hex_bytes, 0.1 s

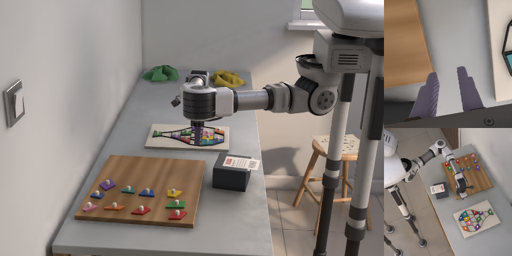R 32 770 1762, 0 100 0, 6 0 100, 26. Base. Camera 851, 1 38 92, 100 -2 0

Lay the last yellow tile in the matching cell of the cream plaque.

82269B7FF8087FB91FC30800800800
